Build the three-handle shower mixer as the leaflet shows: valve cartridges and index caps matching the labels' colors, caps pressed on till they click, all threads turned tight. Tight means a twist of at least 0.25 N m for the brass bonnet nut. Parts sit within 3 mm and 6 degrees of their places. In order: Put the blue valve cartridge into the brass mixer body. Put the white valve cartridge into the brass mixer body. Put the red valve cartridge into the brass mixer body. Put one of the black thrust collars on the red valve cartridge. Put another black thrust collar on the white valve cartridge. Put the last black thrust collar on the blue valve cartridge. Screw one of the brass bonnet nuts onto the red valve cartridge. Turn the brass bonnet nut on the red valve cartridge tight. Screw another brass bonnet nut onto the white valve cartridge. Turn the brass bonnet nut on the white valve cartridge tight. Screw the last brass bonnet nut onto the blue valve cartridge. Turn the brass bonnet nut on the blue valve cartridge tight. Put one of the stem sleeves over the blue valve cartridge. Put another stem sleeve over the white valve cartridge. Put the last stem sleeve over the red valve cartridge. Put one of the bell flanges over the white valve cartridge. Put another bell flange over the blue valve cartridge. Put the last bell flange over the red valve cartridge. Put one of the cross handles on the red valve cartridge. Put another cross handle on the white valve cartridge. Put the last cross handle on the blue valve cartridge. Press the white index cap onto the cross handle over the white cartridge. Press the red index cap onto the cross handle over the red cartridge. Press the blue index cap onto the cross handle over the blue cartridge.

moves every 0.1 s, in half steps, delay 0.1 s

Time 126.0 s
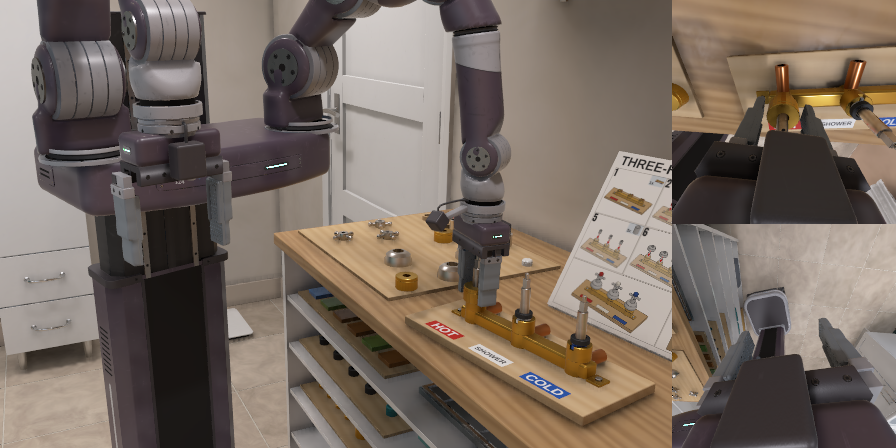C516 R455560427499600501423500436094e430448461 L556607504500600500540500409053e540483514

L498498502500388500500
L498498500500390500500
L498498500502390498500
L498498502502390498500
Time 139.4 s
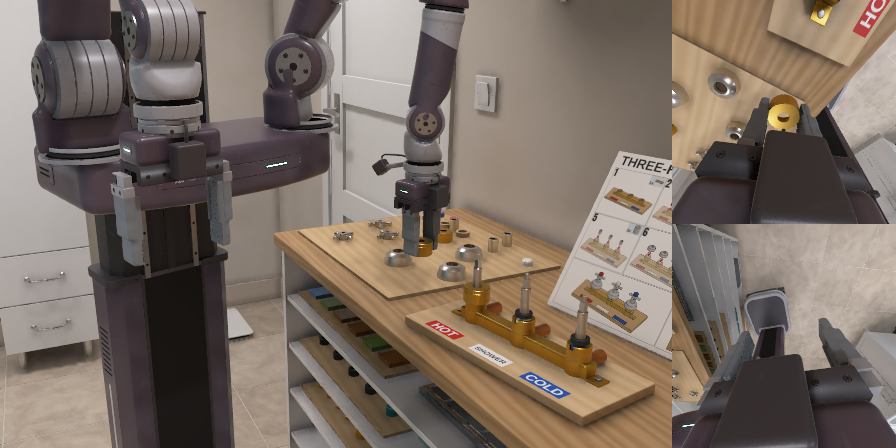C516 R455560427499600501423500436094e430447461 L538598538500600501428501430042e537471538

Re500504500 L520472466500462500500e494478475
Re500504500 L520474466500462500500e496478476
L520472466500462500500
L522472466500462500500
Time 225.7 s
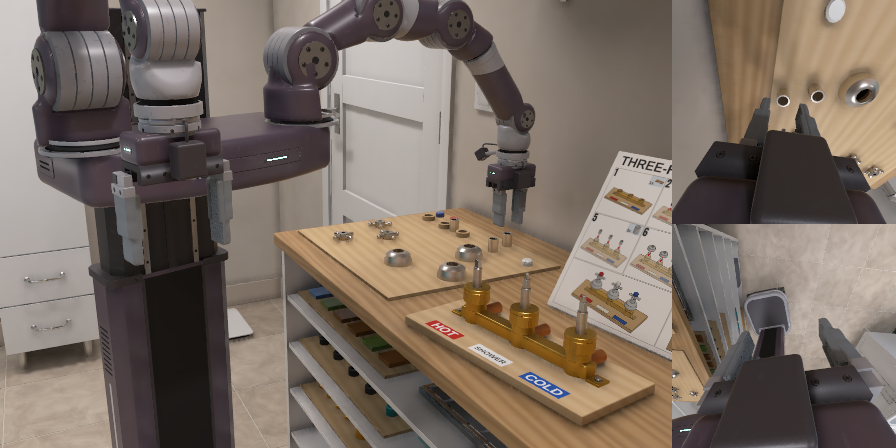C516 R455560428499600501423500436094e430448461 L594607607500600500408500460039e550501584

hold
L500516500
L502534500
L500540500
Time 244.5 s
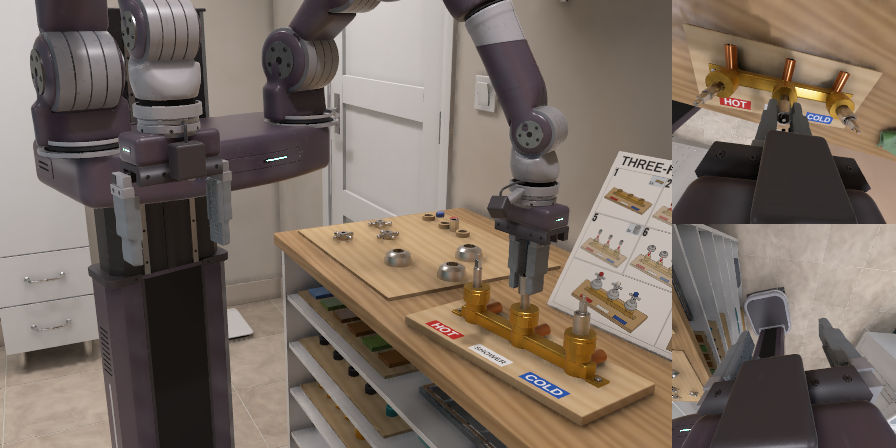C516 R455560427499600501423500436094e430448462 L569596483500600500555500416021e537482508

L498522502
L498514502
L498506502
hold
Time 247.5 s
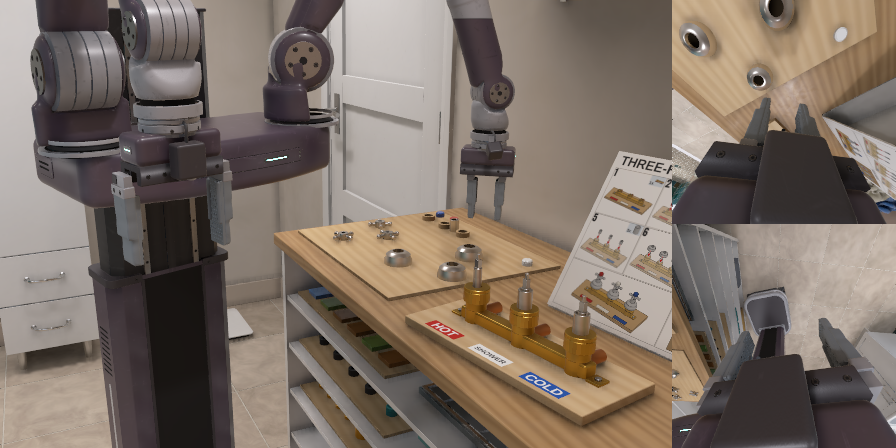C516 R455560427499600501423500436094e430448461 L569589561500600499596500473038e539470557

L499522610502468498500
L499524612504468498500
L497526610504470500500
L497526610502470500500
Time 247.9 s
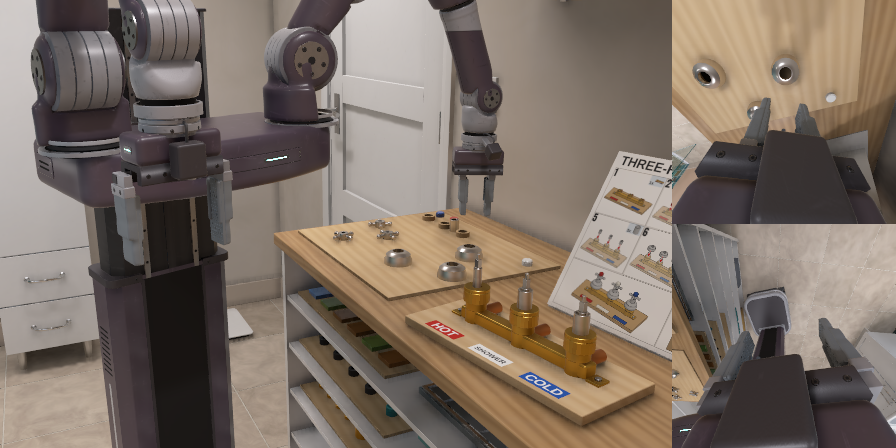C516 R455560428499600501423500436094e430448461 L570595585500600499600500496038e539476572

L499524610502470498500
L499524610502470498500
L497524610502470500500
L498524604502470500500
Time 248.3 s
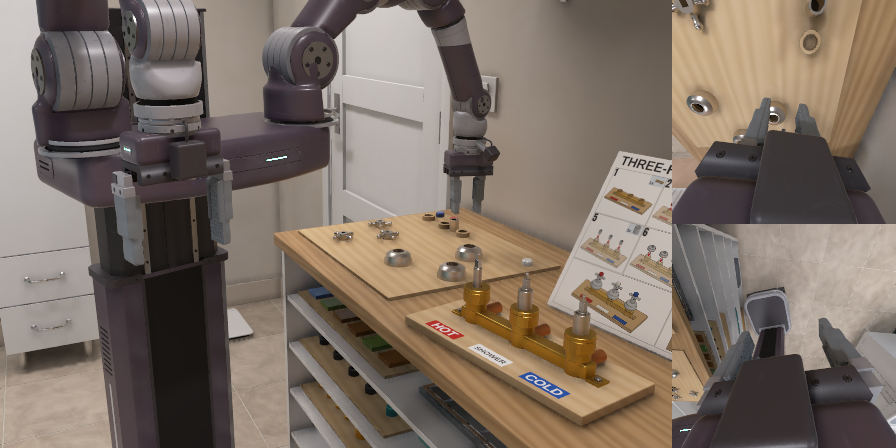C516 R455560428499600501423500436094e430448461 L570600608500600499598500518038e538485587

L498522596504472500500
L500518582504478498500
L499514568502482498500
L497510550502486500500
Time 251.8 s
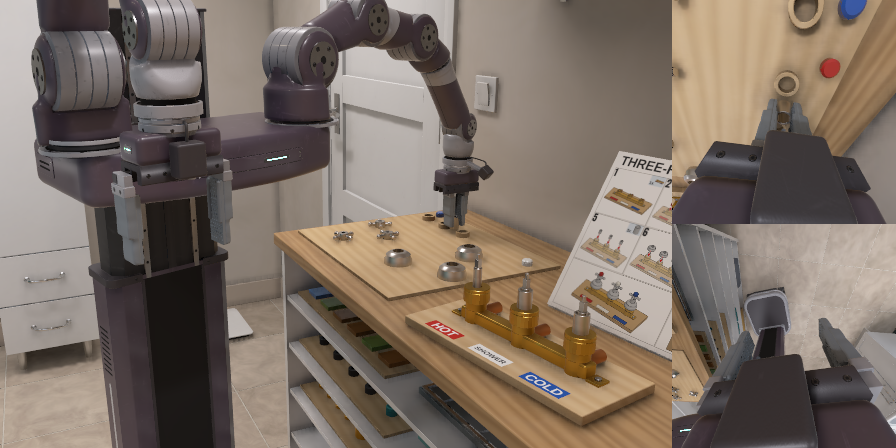C516 R455560428499600500423500436094e430448461 L570614636500600500590500543021e536508602

L492428441500520500500
L490446415500530500500
L488470396498536502500
L487480390498540502500
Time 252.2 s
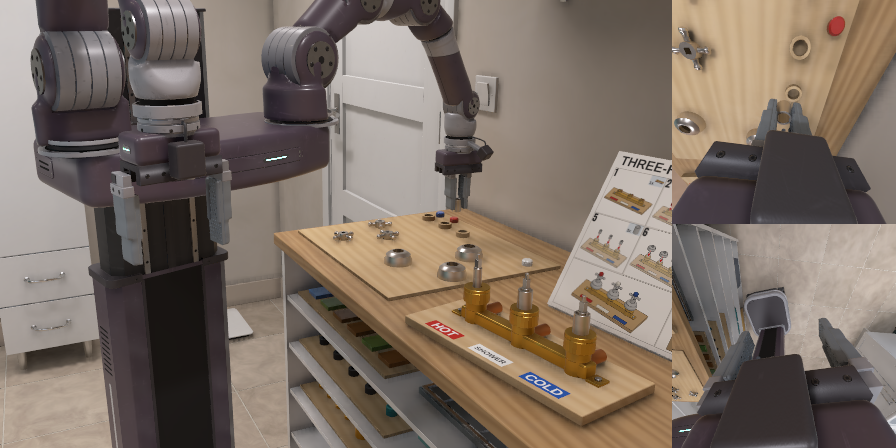C516 R455560428499600500423500436094e430448461 L568602622501600501596499528021e536491595

L487482390498540500500
L487482390498540500500
L487482390498540502500
L485482390498540502500
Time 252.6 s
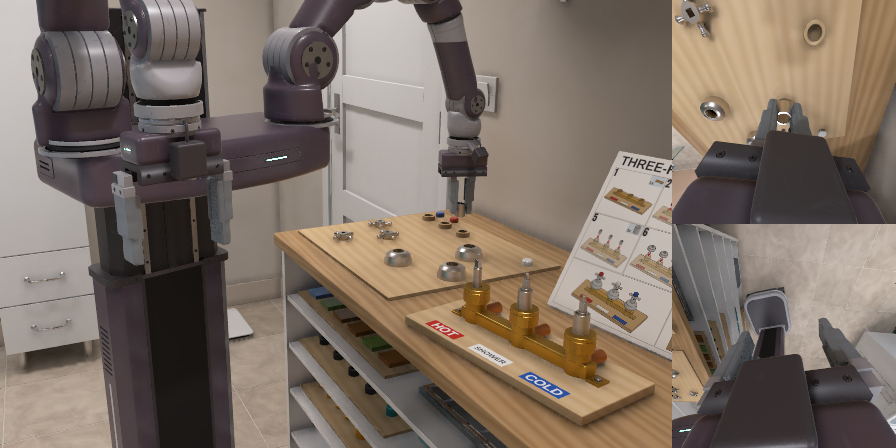C516 R455560428499600500423500436094e430448461 L566598599500600501600500498021e537481583

L485482388498540500500
L487482390498540500500
L487482390498540500500
L487482390498540502500
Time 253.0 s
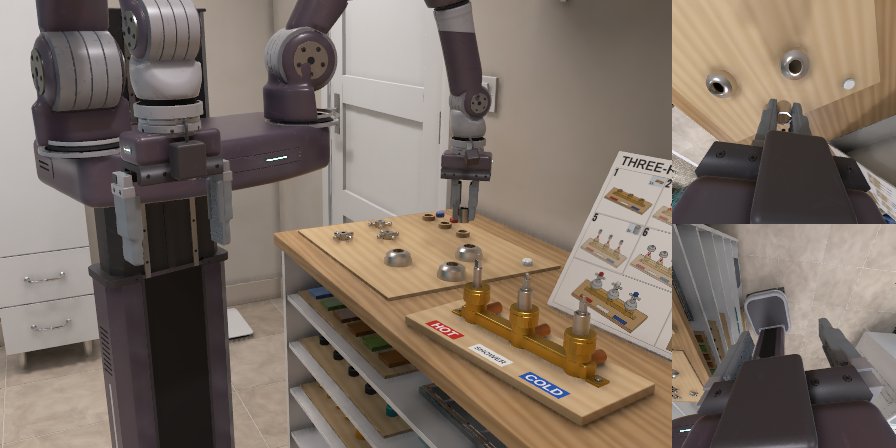C516 R455560428499600500423500436094e430448461 L563595576500600501595500469021e538474568

L487480392498538502500
L487482390498538500500
L485482390498540500500
L485482390498540502500
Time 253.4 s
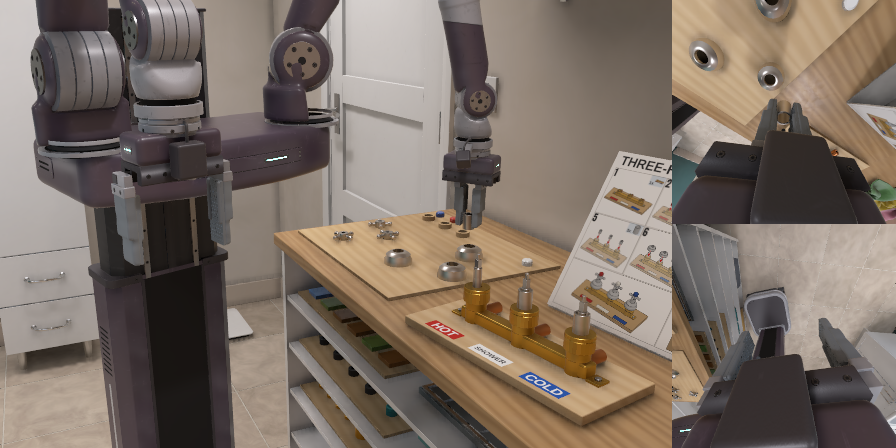C516 R455560427499600500423500436094e430448461 L561591552501600502583500444021e537469553

L487482392496540502500
L487482392496540500500
L487482392498540500500
L488482396498538502500
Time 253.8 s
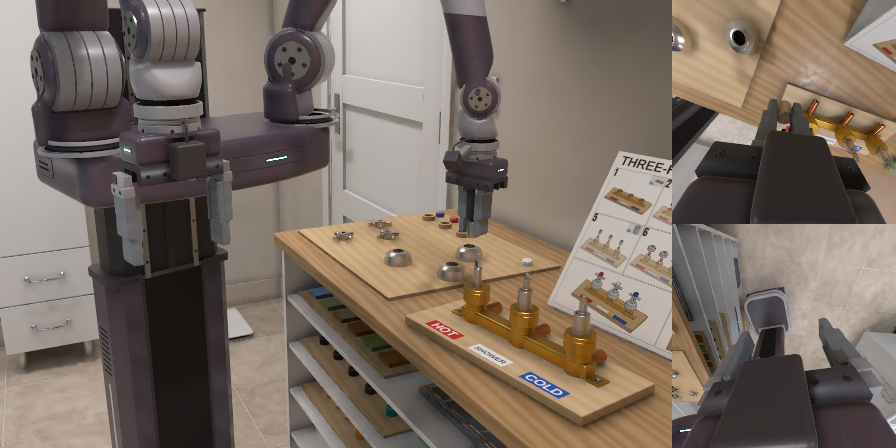C516 R455560427499600501423500436094e430448461 L558588529501600501563500422021e534466537

L490484404498534502500
L490486419498530500500
L491488433498524500500
L493490451498518500500
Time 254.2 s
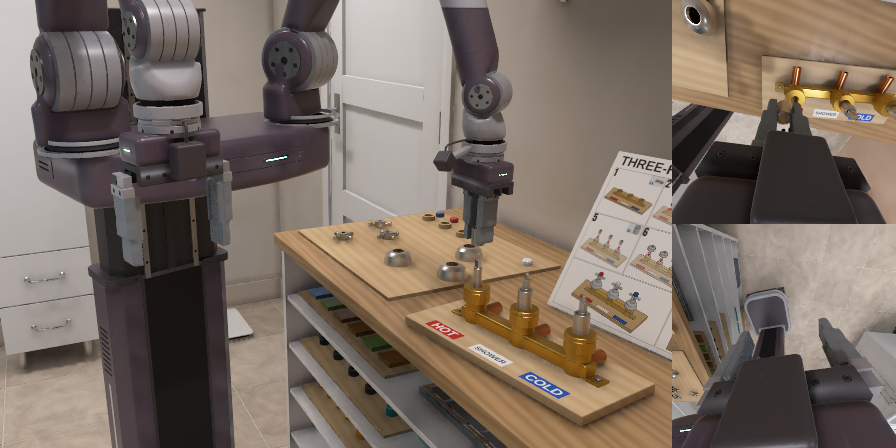C516 R455560427499600501423500436094e430448461 L556585510501600501543501410021e530465525

L495494467498512502500
L498496484
L499498494498502500500
hold
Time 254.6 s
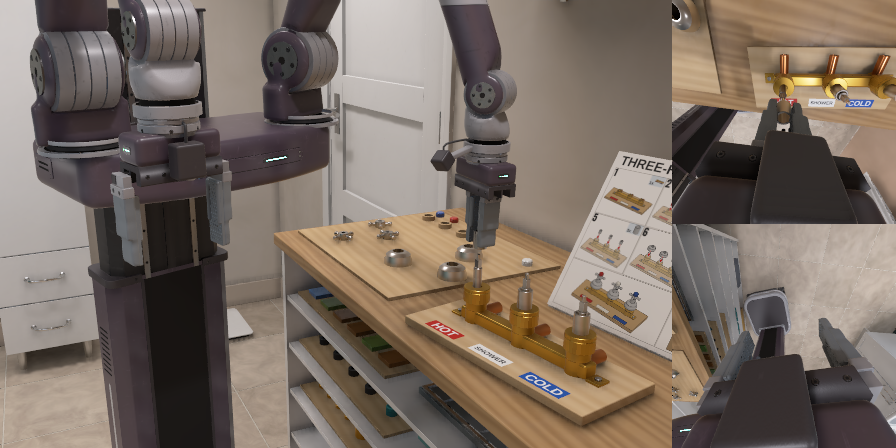C516 R455560427499600501423500436094e430448461 L556584504500600500536500407021e528465521

hold
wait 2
L500498502
L500498504
hold
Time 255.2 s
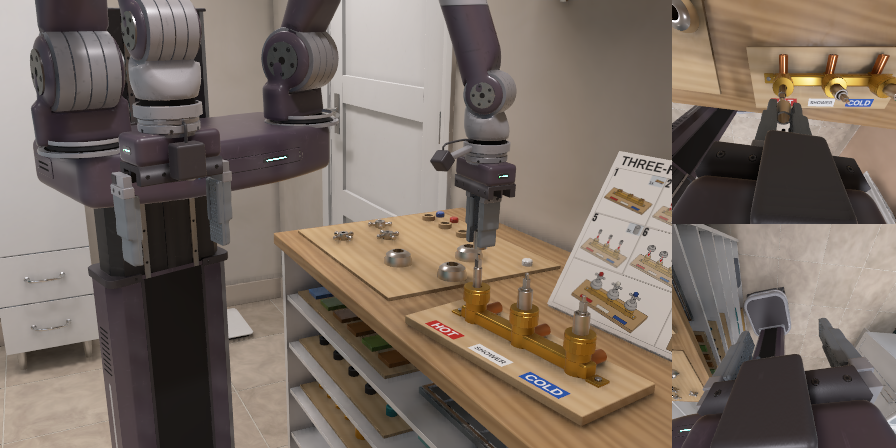C516 R455560427499600501423500436094e430448461 L556584504500600500536500407021e528465521

hold
hold
L498504502
L496512504
L496522504
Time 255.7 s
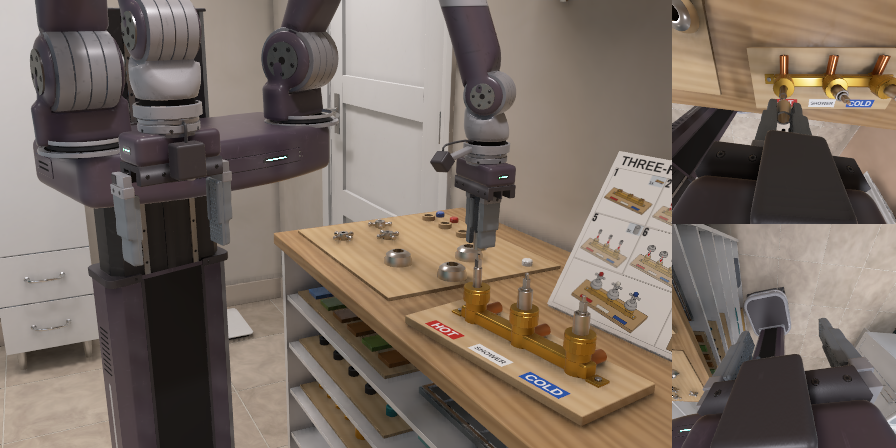C516 R455560427499600501423500436094e430448461 L556585504500600500536500407021e529465521

L498528502
L498526502
L498520502
L498516502
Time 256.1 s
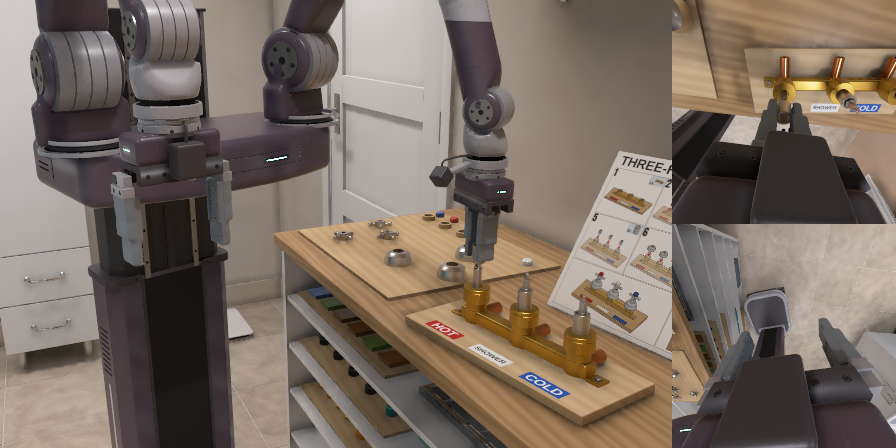C516 R455560427499600501423500436094e430448461 L556591505500600500536500407021e531469519

L498514502
L498518502
L498522500
L498526500
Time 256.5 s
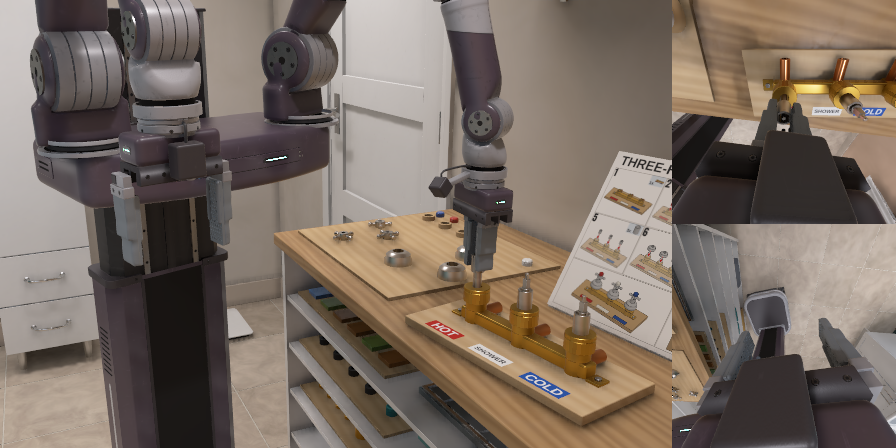C516 R455560427499600501423500436094e430448461 L556595505500600500536500407021e533472518

L498526502
L498520502
L498512500
L498506500
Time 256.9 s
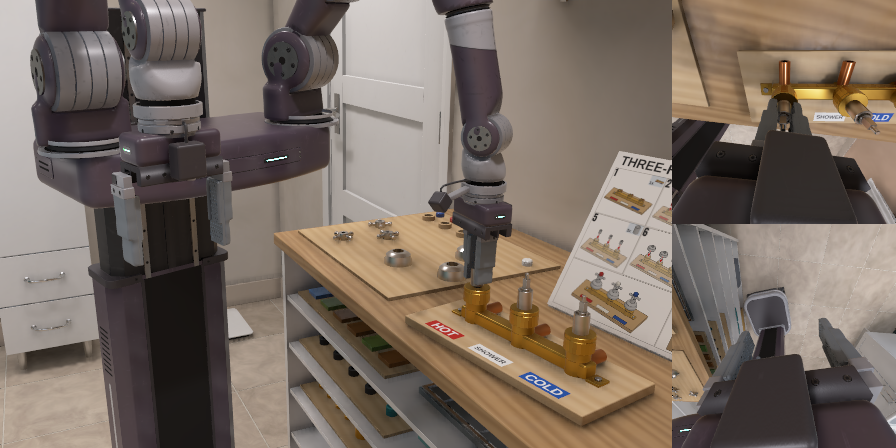C516 R455560427499600501423500436094e430448461 L556600505500600500536500407021e535477517

L498502502
hold
hold
L498500502500500500517
hold
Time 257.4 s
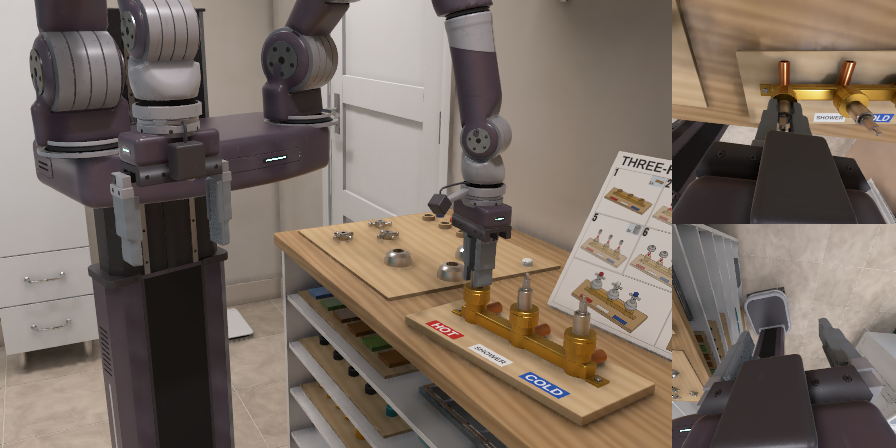C516 R455560427499600501423500436094e430448461 L556601505500600500536500407021e536478517

hold
hold
hold
hold
L498474502
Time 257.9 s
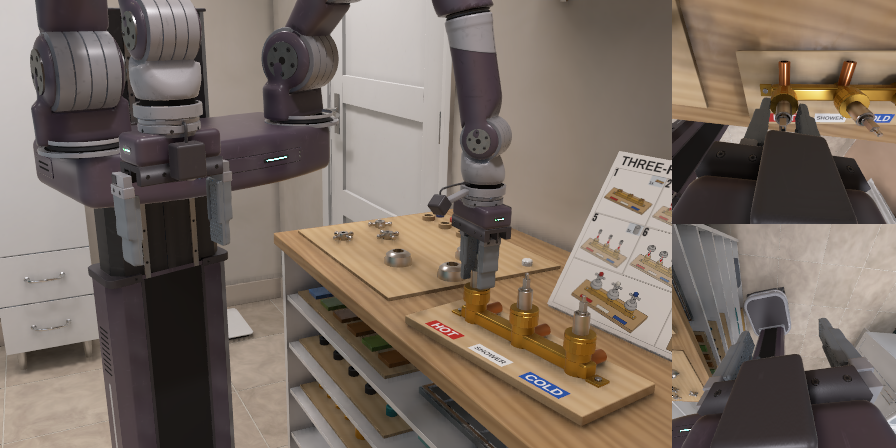C516 R455560427499600501423500436094e430448461 L556601505500600500536500407038e536478517

L498448502
L497422506
L492414517
L483434549
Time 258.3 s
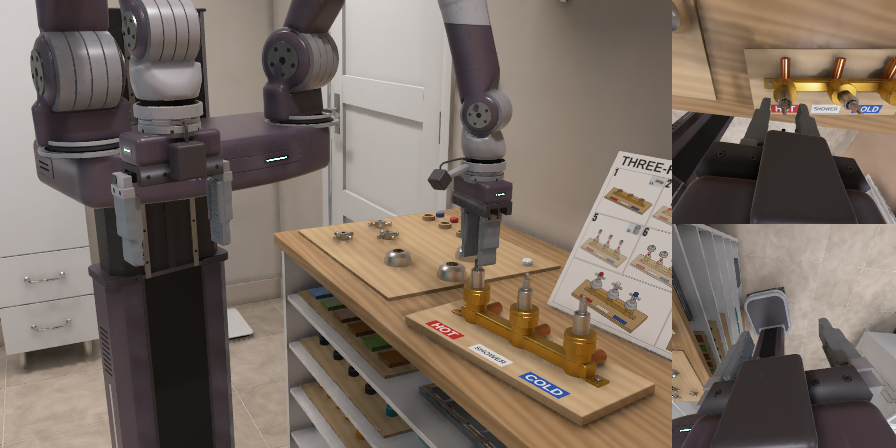C516 R455560427499600501423500436094e430448461 L555589505501600500536499407038e531470519

L474466580500500502535
L468494595
L468510599502500500500
L468522597
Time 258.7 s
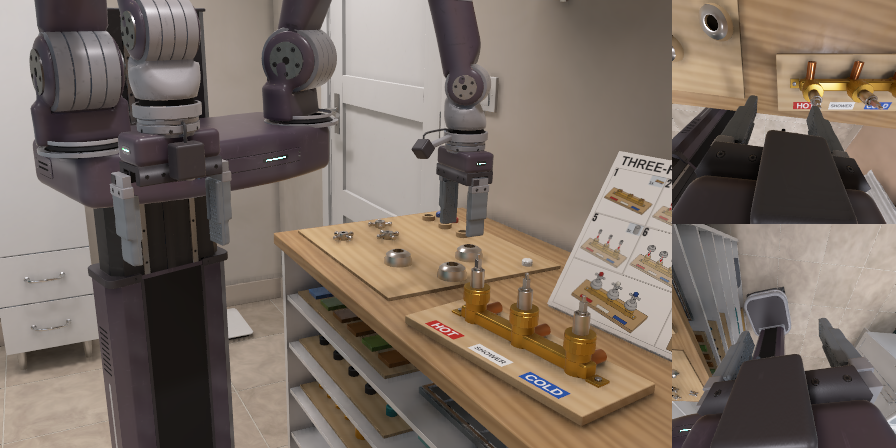C516 R455560427499600501423500436094e430448461 L550583522500600499536499407073e527461530

L466530595
L467536593
L467538593
L467538593500498500500
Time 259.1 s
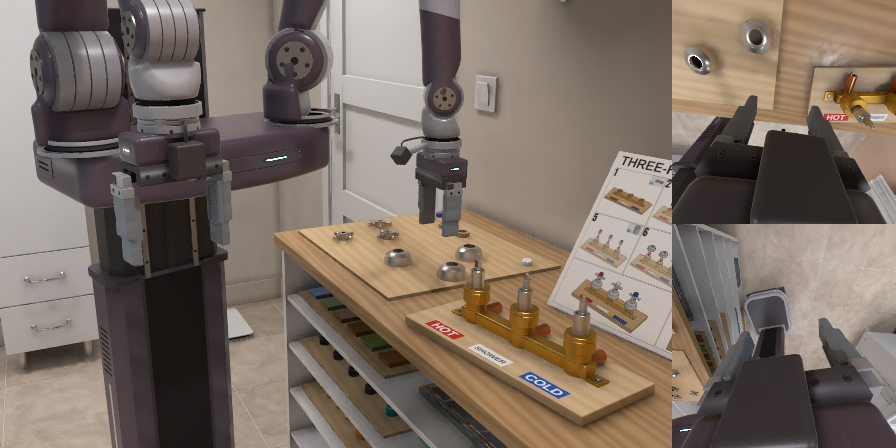C516 R455560427499600501423500436094e430448461 L544590542500600500536500407073e530464542

L469536591e510532579
L471534592e500534584
L475532592
L473532586
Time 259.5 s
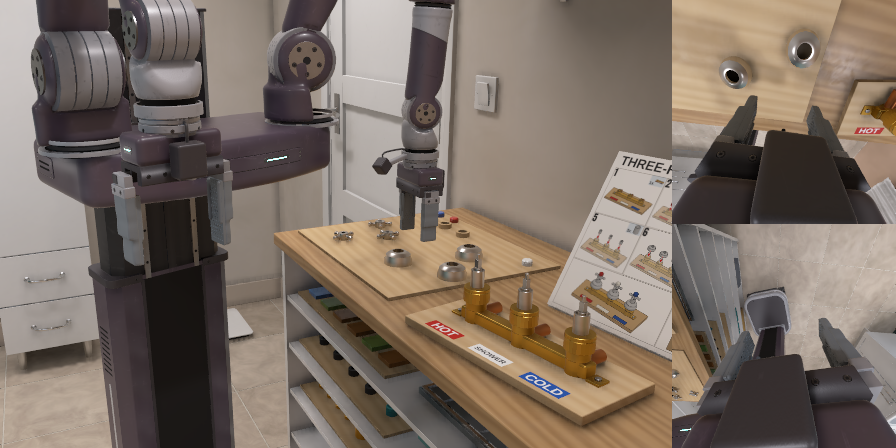C516 R455560427499600501423500436094e430448461 L537599562500600499537499407073e534471559

L474532576
L478526562
L483520551
L486514537
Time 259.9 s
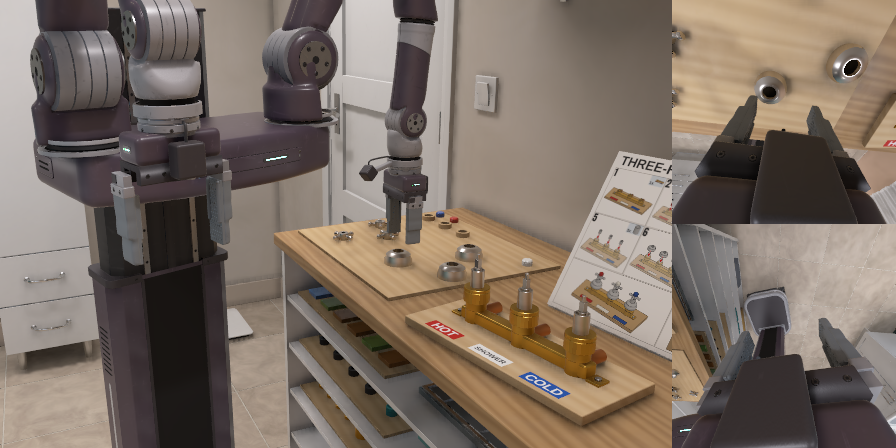C516 R455560428499600501423500436094e430448461 L532605577500600499537499407073e531478576

L491510525
L495506512
hold
hold
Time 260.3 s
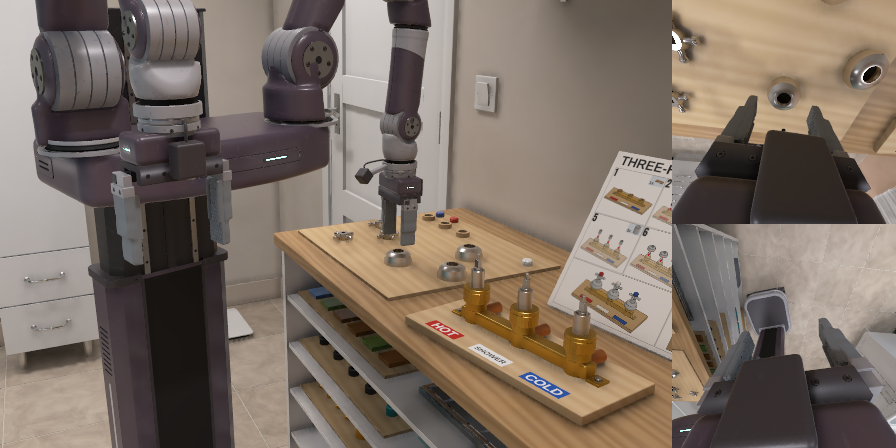C516 R455560428499600501423500436094e430448461 L531607582500600500537500407073e530480582

hold
L498498500
L498502500
L500518500
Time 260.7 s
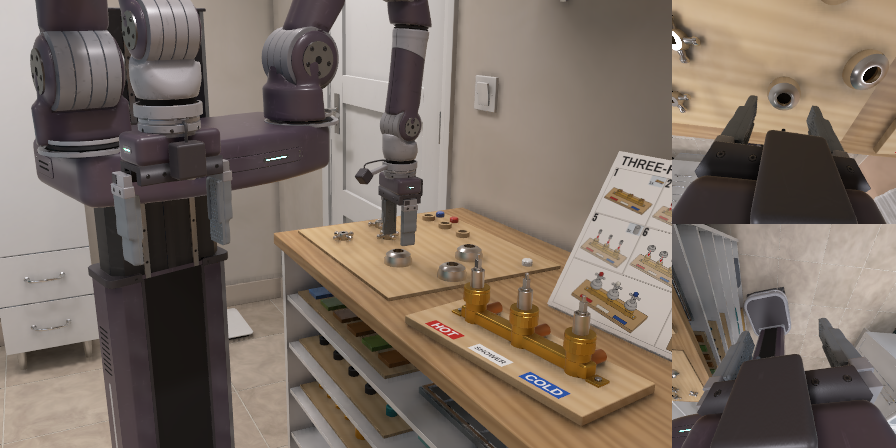C516 R455560428499600501423500436094e430448461 L531607582500600500537500407073e530480581

L500536500
L500544500
L500540500
L498530500
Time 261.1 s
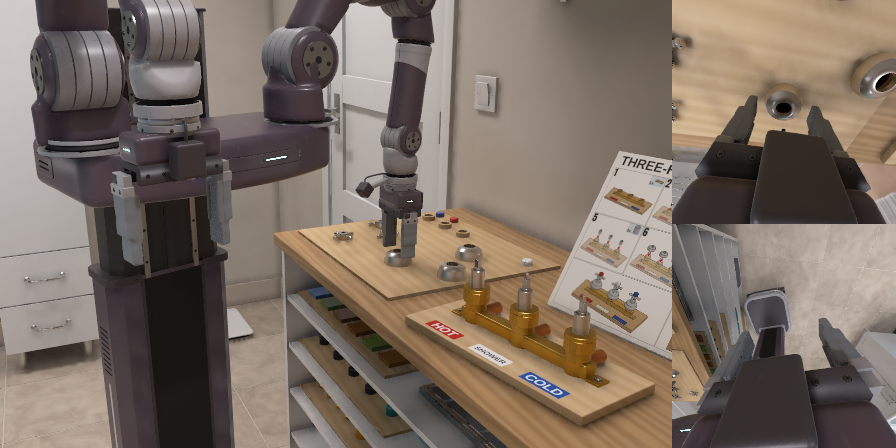C516 R455560428499600501423500436094e430448461 L531615582500600500537500407073e532487583

L496520500
L496510500
hold
hold
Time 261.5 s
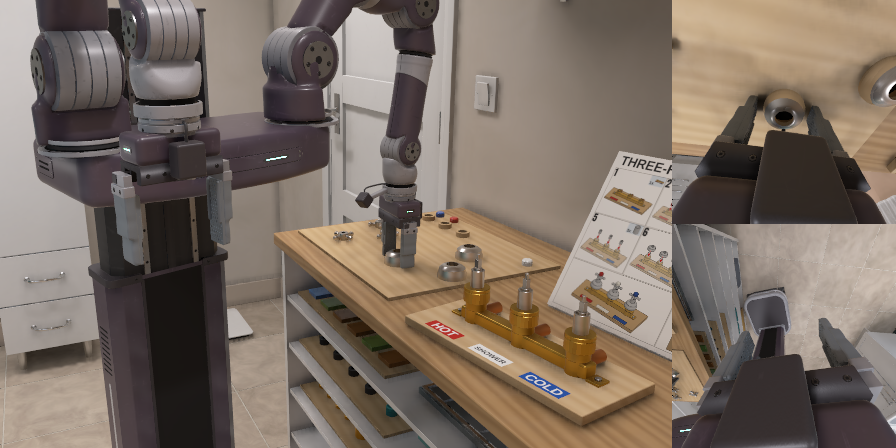C516 R455560428499600501423500436094e430448461 L531619582500600500537500407073e533492584

L500498498500500500460
L500498498500500500460
L498498500500500500460
L498498500500500500490
L498498500500500500490
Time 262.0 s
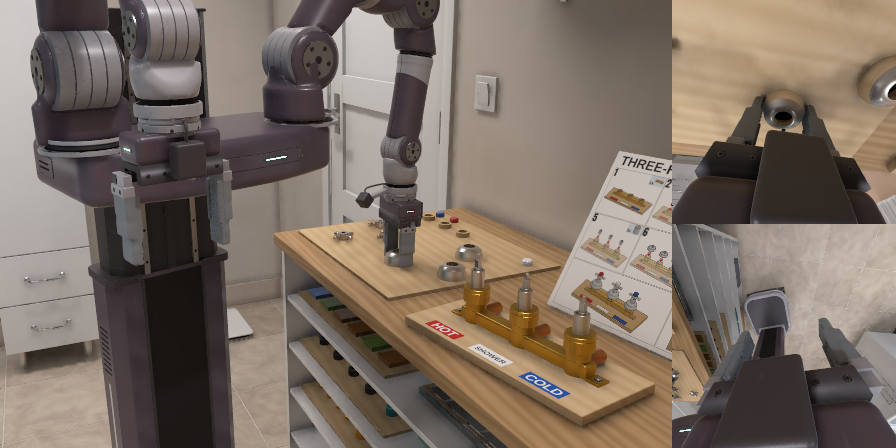C516 R455560428499600501423500436094e430448461 L531619582500600500537500407058e534492584

L498498500500500500490
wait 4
L498472500
L500442496
L506422479500498500500
L515418455
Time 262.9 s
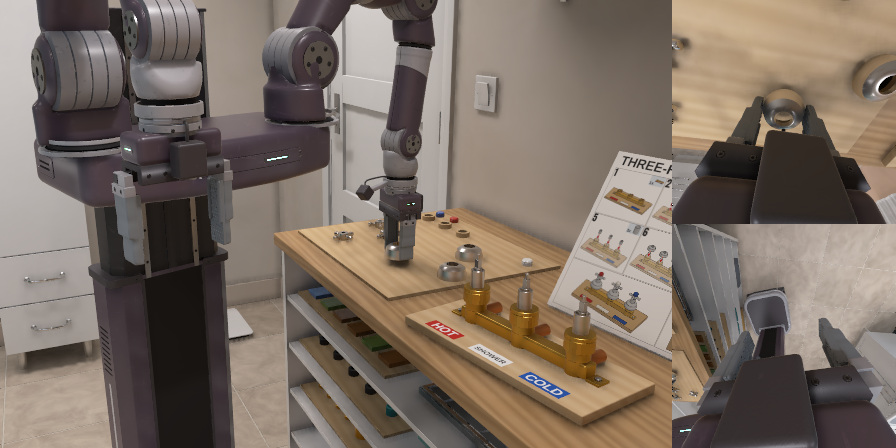C516 R455560428499600500423500436094e430448461 L532613582500600500537500407058e532486583

L525430430500498500500
Re500502500 L533444413498496500500e517448413
L536452405498496500500
L535454407498496500500
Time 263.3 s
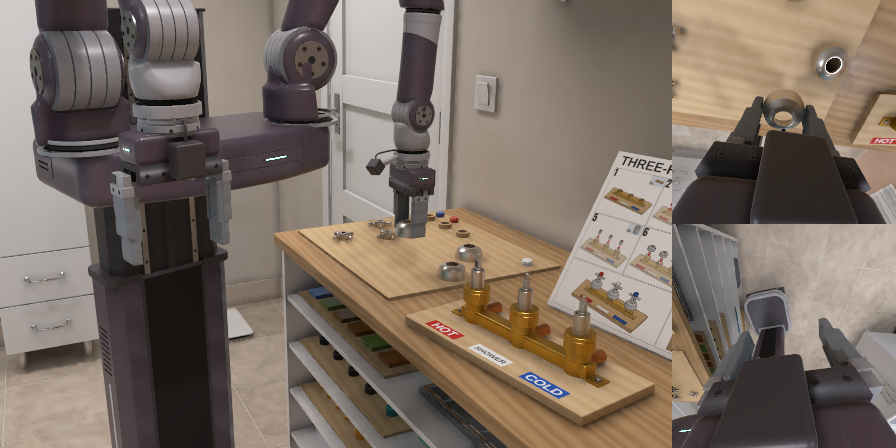C516 R455560427499600501423500436094e430448461 L537599568500600501539501408058e533472567

L533456407500496500500
L533456407500496500500
L536460405
Re500502500 L538464401500496500500e493478425
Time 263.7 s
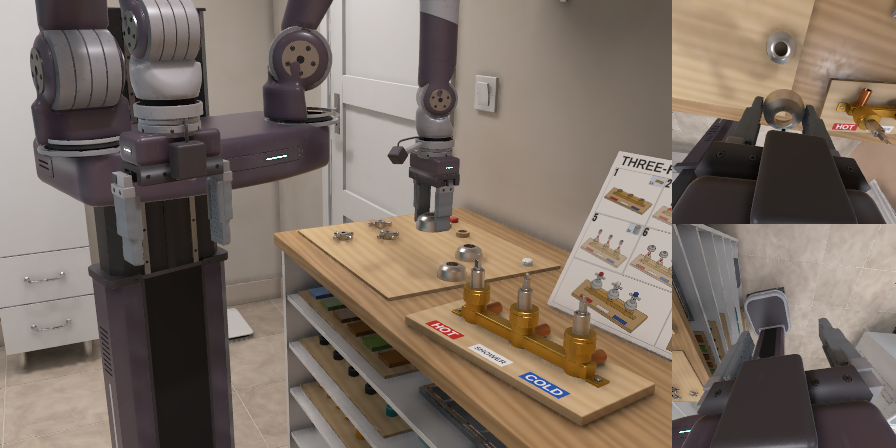C516 R455560427499600500423500436094e430448461 L544590548500600500542500409058e533464548

L538472397
L538480397498496500500
L539488395498496500500
L539494393498496500500
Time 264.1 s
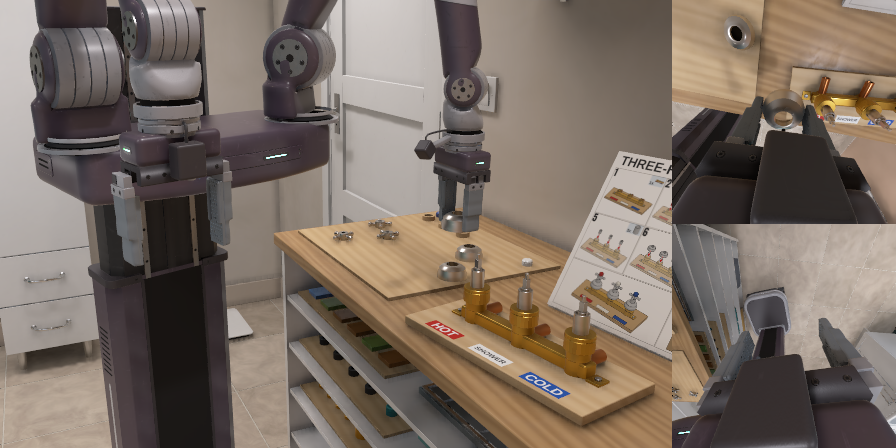C516 R455560427499600501423500436094e430448462 L553584527500600501544501410058e532460533

L539498393498496500500
L538500397498496500500
L536500401498496498500
L533500409496496498500
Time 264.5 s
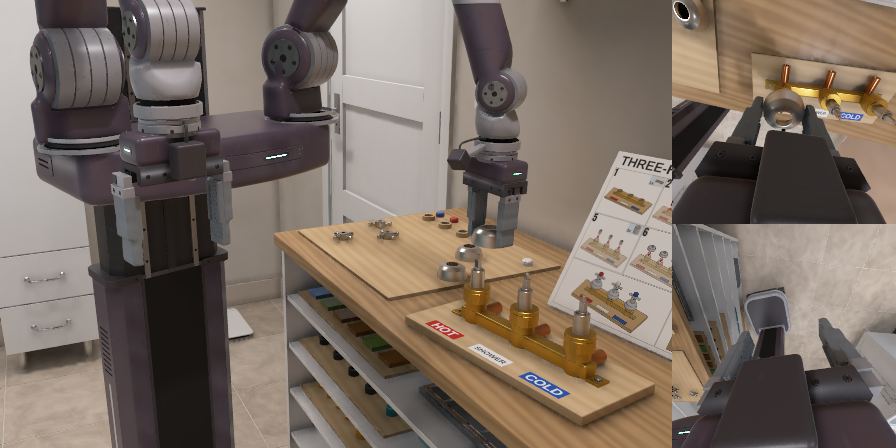C516 R455560427499600501423500436094e430448462 L561584504499600501547502412058e533465520

L528500422
L522500438498498500500
L517500455
L511498469
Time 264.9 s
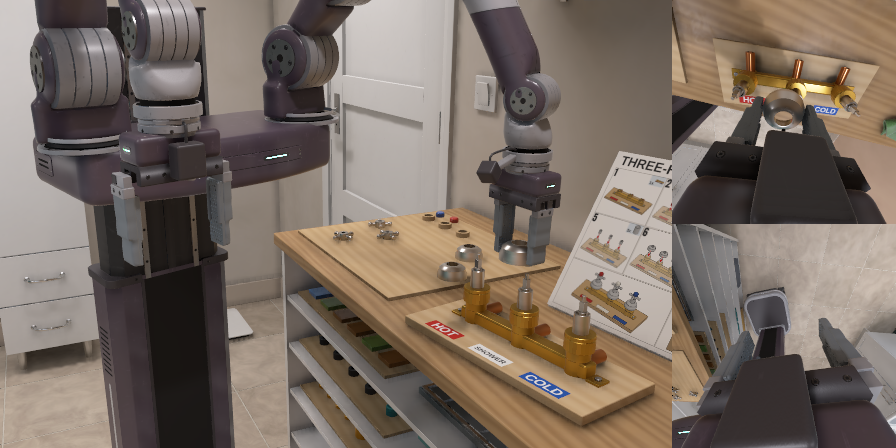C516 R455560427499600501423500436094e429448462 L567584487500600501549501413058e535471511

L506498484
hold
hold
L498496502
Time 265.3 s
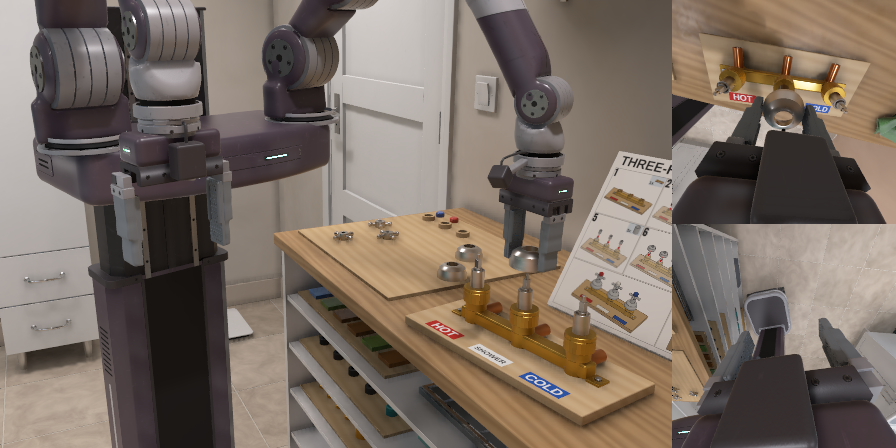C516 R455560427499600501423500436094e429448462 L569585483500600500549500413058e535473509

L498498502500498500500
L496506502
L496514502
L496524500
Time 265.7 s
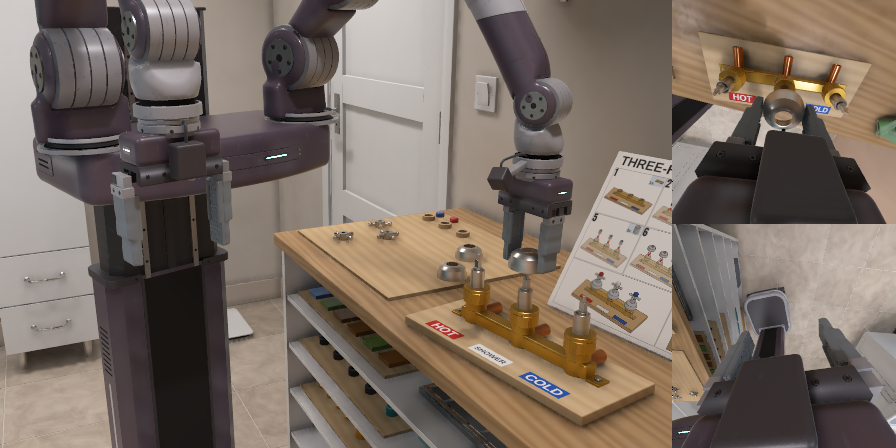C516 R455560427499600501423500436094e429448462 L569586483500600500550500414058e535473509

L498530500
L498528502
L498520502
L498518502
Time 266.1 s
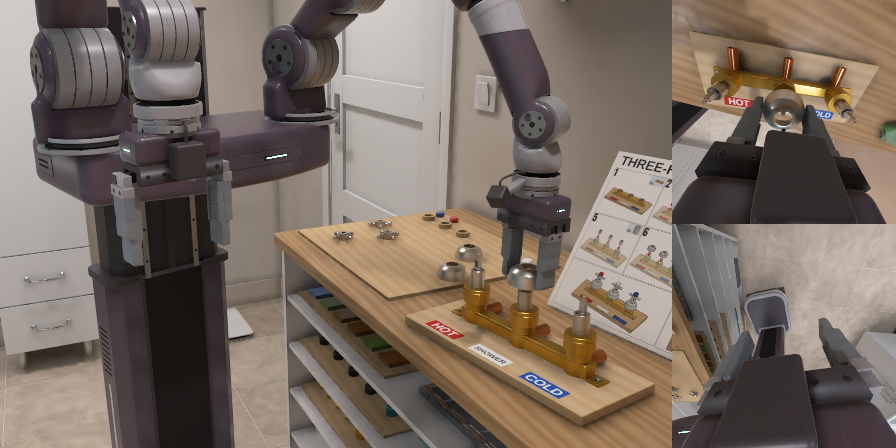C516 R455560427499600501423500436094e429448462 L569592483500600500550500414058e537477507

L498518502
L498526502
L498536502
L498540500
